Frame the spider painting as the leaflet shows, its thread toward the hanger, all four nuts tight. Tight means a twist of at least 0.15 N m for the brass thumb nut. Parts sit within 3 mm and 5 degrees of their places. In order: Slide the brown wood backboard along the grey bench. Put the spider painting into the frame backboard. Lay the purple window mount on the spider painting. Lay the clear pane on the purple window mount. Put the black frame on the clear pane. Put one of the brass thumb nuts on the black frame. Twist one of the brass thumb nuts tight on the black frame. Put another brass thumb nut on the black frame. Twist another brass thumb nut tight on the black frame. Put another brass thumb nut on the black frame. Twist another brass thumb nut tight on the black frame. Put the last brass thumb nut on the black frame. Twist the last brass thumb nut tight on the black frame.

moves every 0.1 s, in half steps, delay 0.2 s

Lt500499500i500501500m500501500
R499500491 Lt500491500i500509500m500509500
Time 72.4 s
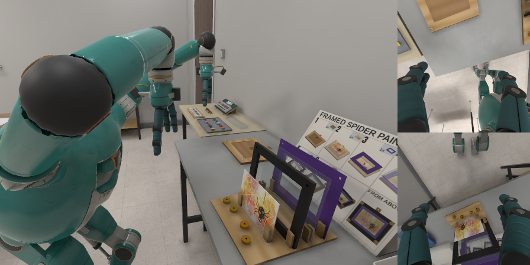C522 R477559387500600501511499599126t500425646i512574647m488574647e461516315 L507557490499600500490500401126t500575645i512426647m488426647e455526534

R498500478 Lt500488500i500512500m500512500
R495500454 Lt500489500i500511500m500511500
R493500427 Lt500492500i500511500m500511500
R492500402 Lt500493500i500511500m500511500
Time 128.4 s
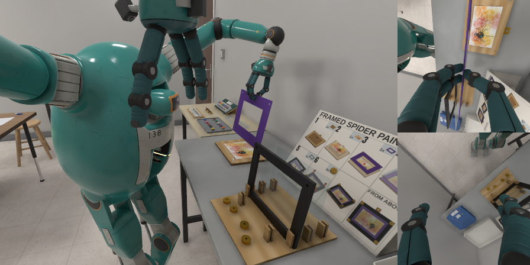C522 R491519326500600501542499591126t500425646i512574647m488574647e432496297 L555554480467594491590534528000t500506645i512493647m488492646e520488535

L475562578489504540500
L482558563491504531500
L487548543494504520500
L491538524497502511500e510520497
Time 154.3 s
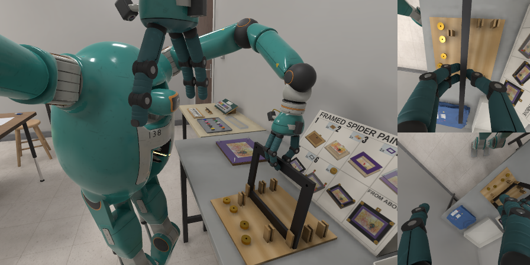C522 R491519326500600500542499591126t500425646i512574647m488574647e432496297 L557579388490600498594510532007t500511647i512487647m488487647e541493455

hold
Lt500477487i500519491
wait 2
L500496500
L500490500
L503478501
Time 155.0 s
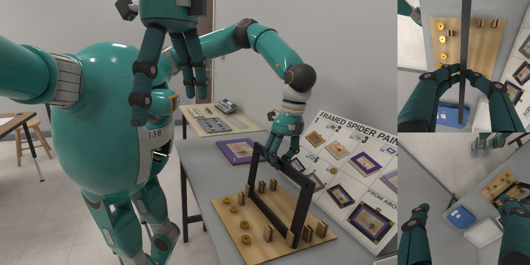C522 R491519326500600500542499591126t500425646i512574647m488574647e432496297 L557579388490599498594510532004t500509645i512488646m488488646e541493455

L504466502
L504450507
L500442516498498501500
L491446536
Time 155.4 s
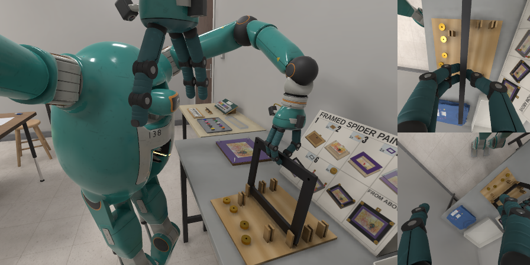C522 R491519326500600500542499591126t500425646i512574647m488574647e432496297 L558572389490599498594510532004t500509645i512488646m488488646e540489457

L485456560
L480472587501500502500
L477486605499500505500
L480496613497502511500
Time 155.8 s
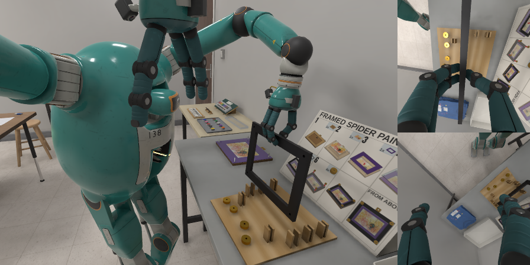C522 R491519326500600501542499591126t500425646i512574647m488574647e432496297 L555562401490599497594511532004t500509645i512488646m488488646e540481471

L486502616498502515500
L493508619498502520500
L497510619496502524500e489522605
L500510619494504525500e482526602
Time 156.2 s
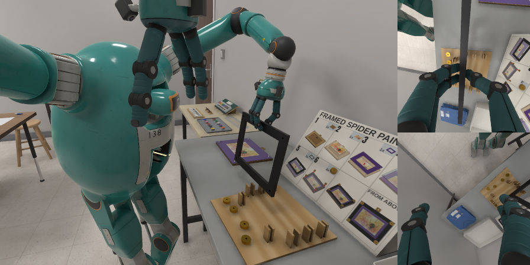C522 R491519326500600501542499591126t500425646i512574647m488574647e432496297 L551563426480598494593521531004t500509645i512488646m488488646e539481495

L500512619494504525500e477528596
L499510618495502522500e472526585
L498512616495502522500
L499514618496502524500
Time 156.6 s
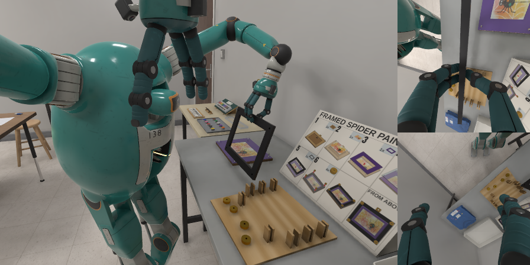C522 R491519326500600500542499591126t500425646i512574647m488574647e432496297 L550565452463592490588538527004t500509645i512488646m488488646e534487517

L501512617496504524500
L502510618495504522500
L500512615495502522500
L499514610495502522500
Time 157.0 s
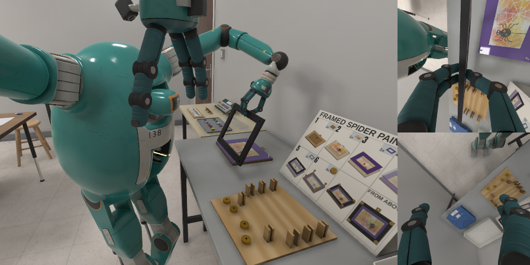C522 R491519326500600501542499591126t500425646i512574647m488574647e432496297 L549568477448584486581554523004t500509645i512488646m488488646e527493530

L499516602495502519500
L498520578496502516500e497508507
L498522555497502511500e504510500
L502522529499502505500t500478489m500519491e505506497
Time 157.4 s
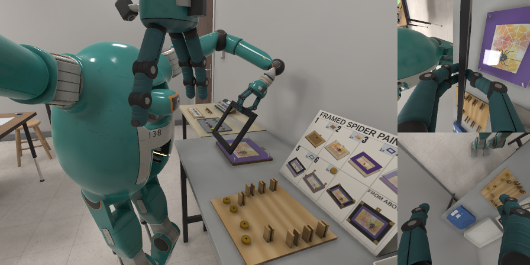C522 R491519326500600500542499591126t500425646i512574647m488574647e432496297 L548571499436575483572566520004t500509645i512488646m488488646e524497536

L500522512e509508495
L500518500
L500510500
hold
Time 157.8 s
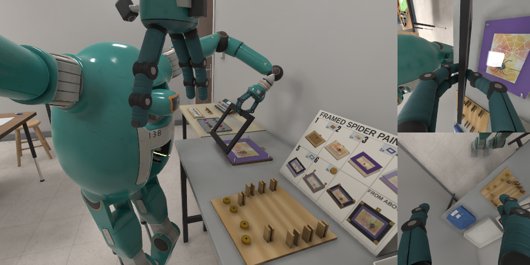C522 R491519326500600500542499591126t500425646i512574647m488574647e432496297 L548575502434573483571568519004t500509645i512488647m488488646e525498535

hold
hold
L504508500501500502500
L510518501
L515526505
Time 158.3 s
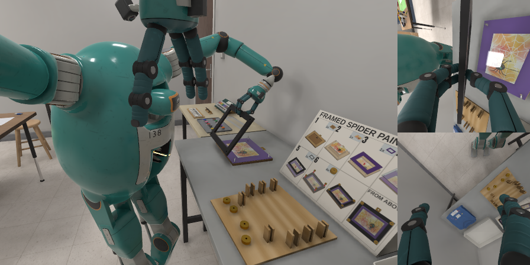C522 R491519326500600500542499591126t500425646i512574647m488574647e432496297 L548576503434574483571568519004t500509645i512488647m488488646e526499534

L519528505
L522526505
L525522506
L525518506
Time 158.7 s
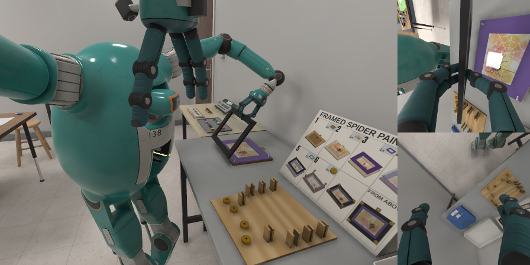C522 R491519326500600500542500591126t500425646i512574647m488574647e432496297 L552582503434573484571568519004t500509645i512488647m488488646e530502531

L525516506
L523516507
L523516507
L525518506
